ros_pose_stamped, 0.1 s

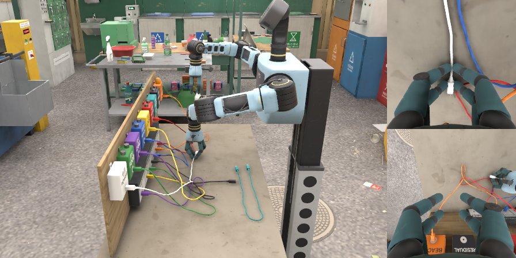R 401 -332 1116, 2 0 -100, 0 100 0, 30, tips 18 -23 131, 19 23 131, -19 23 131, -19 -24 131. L 395 -86 866, -1 -2 -100, 98 -18 0, 1, tips 19 9 132, 19 -8 132, -19 -14 130, -19 11 131. Base. Camera 330 1406 1657, 4 -91 -40, -100 -4 -1
right_pose: {position: {x: 0.4007, y: -0.3316, z: 1.1157}, orientation: {x: 0.002, y: 1.000, z: 0.000, w: 0.011}}
right_gripper: {position: 0.0300}
right_thumb: {thumb_x: 0.0184, thumb_y: -0.0227, thumb_z: 0.1307}
right_index: {index_x: 0.0186, index_y: 0.0235, index_z: 0.1309}
right_middle: {middle_x: -0.0186, middle_y: 0.0231, middle_z: 0.1311}
right_ring: {ring_x: -0.0186, ring_y: -0.0235, ring_z: 0.1310}
left_pose: {position: {x: 0.3952, y: -0.0865, z: 0.8661}, orientation: {x: 0.767, y: 0.641, z: -0.008, w: 0.003}}
left_gripper: {position: 0.0005}
left_thumb: {thumb_x: 0.0189, thumb_y: 0.0090, thumb_z: 0.1318}
left_index: {index_x: 0.0186, index_y: -0.0078, index_z: 0.1320}
left_middle: {middle_x: -0.0186, middle_y: -0.0137, middle_z: 0.1304}
left_ring: {ring_x: -0.0186, ring_y: 0.0109, ring_z: 0.1306}
base: {forward: 0.0000, left: 0.0000, turn_left: 0.000}

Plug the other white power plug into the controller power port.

right_pose: {position: {x: 0.4009, y: -0.3316, z: 1.1157}, orientation: {x: 0.002, y: 1.000, z: 0.000, w: 0.011}}
right_gripper: {position: 0.0303}
right_index: {index_x: 0.0186, index_y: 0.0238, index_z: 0.1307}
right_middle: {middle_x: -0.0186, middle_y: 0.0231, middle_z: 0.1312}
right_ring: {ring_x: -0.0186, ring_y: -0.0235, ring_z: 0.1311}
left_pose: {position: {x: 0.3953, y: -0.0867, z: 0.8645}, orientation: {x: 0.767, y: 0.641, z: -0.009, w: 0.005}}
left_gripper: {position: 0.0000}
left_thumb: {thumb_x: 0.0189, thumb_y: -0.0290, thumb_z: 0.0998}
left_index: {index_x: 0.0186, index_y: 0.0412, index_z: 0.0770}
left_middle: {middle_x: -0.0186, middle_y: 0.0353, middle_z: 0.0834}
left_ring: {ring_x: -0.0186, ring_y: -0.0371, ring_z: 0.0816}
base: {forward: 0.0001, left: 0.0000, turn_left: 0.000}
